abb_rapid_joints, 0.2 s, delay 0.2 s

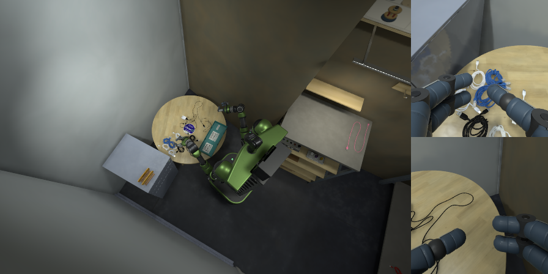R joints 29 2 130 59 -92 68, 564 -329 216, 85 -7 -53, -9 -100 0, 27, tips 0 -23 130, 12 21 130, -12 21 130. L joints -2 6 134 11 -78 108, 595 242 235, 68 42 -60, 53 -85 0, 17, tips 0 17 145, 12 -16 147, -12 -16 147. Torso joints 282. Base. Camera -14 525 1984, 24 -27 -93, -73 -69 1
T_ROB_R: MoveAbsJ [29.4,2.3,130.3,58.8,-91.9,68.4], vmax, fine, tool0;
T_ROB_R: g_MoveTo 26.7;
T_ROB_R: Set_thumb [0.0,-22.5,129.6];
T_ROB_R: Set_index [11.5,21.3,130.4];
T_ROB_R: Set_middle [-11.5,21.3,130.4];
T_ROB_L: MoveAbsJ [-2.4,5.5,134.0,10.9,-77.6,107.7], vmax, fine, tool0;
T_ROB_L: g_MoveTo 16.8;
T_ROB_L: Set_thumb [0.0,17.4,145.4];
T_ROB_L: Set_index [11.5,-16.4,146.6];
T_ROB_L: Set_middle [-11.5,-16.4,146.6];
Set_torso [281.7];
Set_base [0.0,0.0,0.0];

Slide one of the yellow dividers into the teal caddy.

T_ROB_R: MoveAbsJ [29.4,2.3,130.3,58.7,-91.9,68.4], vmax, fine, tool0;
T_ROB_R: g_MoveTo 26.9;
T_ROB_R: Set_thumb [0.0,-22.4,129.9];
T_ROB_R: Set_index [11.5,21.6,130.5];
T_ROB_R: Set_middle [-11.5,21.6,130.5];
T_ROB_L: MoveAbsJ [1.1,8.3,134.7,5.3,-81.1,112.3], vmax, fine, tool0;
T_ROB_L: g_MoveTo 17.3;
T_ROB_L: Set_thumb [0.0,17.7,145.5];
T_ROB_L: Set_index [11.5,-16.8,146.7];
T_ROB_L: Set_middle [-11.5,-16.8,146.7];
Set_base [-0.2,-0.1,0.0];
